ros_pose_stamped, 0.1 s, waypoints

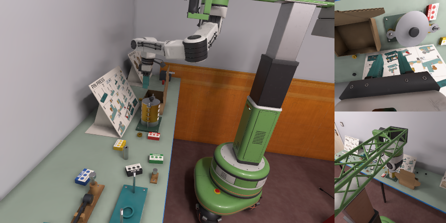R 649 121 213, 2 1 -100, -4 100 1, 41. Base. Camera 468 1190 586, 3 -90 -44, -99 -9 10
pose: {position: {x: 0.6489, y: 0.1214, z: 0.2130}, orientation: {x: -0.019, y: 1.000, z: 0.004, w: 0.009}}
gripper: {position: 0.0408}
base: {forward: 0.0000, left: 0.0000, turn_left: 0.000}

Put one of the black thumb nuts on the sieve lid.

pose: {position: {x: 0.6831, y: 0.0742, z: 0.2130}, orientation: {x: -0.036, y: 0.999, z: 0.005, w: 0.022}}
base: {forward: -0.0001, left: -0.0004, turn_left: 0.000}
